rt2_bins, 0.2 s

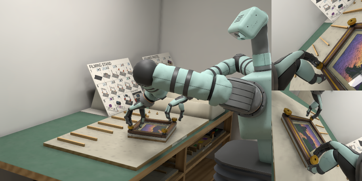R 482 -168 66, 0 0 -100, 87 50 0, 33, tips 13 16 105, 20 62 105, 6 62 106. L 565 58 78, 1 0 -100, -100 -9 -1, 33, tips 12 -16 105, 20 -62 105, 5 -62 104. Base. Camera -227 1447 560, 49 -85 -20, -86 -50 4

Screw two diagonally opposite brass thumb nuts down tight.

0 128 128 128 128 128 128 149 128 128 128 128 128 128 128 128 128 129 128 128 128 128 128 149 128 128 128 129 128 129 128 127 129 128 128 128
